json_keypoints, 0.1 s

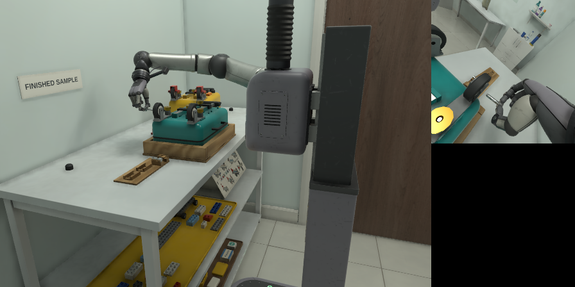R 536 -111 918, -20 0 -98, -3 100 0, 3, tips 14 27 90, 15 48 92, 6 38 53, -8 36 46. Base. Camera -85 842 1153, 33 -89 -31, -94 -34 -1
{"arm": {"points": [560.7, -110.7, 1035.9, 536.8, -122.9, 918.3, 536.1, -99.4, 918.4], "thumb": [14.1, 26.7, 90.1], "index": [15.2, 48.0, 92.4], "middle": [5.7, 37.5, 53.1], "ring": [-8.4, 36.5, 46.4]}, "base": [0.0, 0.0, 0.000]}

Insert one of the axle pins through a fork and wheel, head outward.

{"arm": {"points": [560.8, -111.2, 1035.4, 535.5, -121.3, 918.1, 535.3, -101.3, 918.1], "thumb": [14.6, 31.4, 88.3], "index": [15.6, 43.7, 90.4], "middle": [5.7, 37.6, 53.1]}}
